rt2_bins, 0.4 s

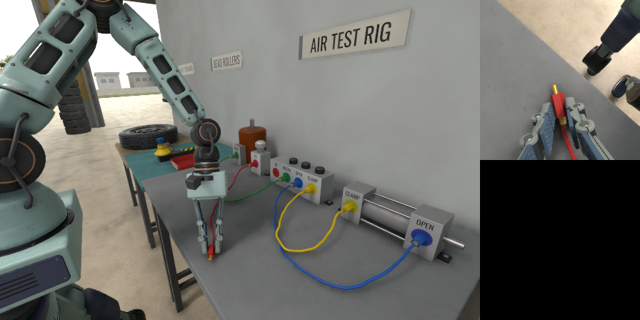R 360 -95 24, -18 -28 -94, -85 53 0, 18. Base. Camera 186 -521 409, 51 79 -34, 83 -55 -5

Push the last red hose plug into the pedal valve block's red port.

0 131 129 136 128 128 133 254 128 128 128
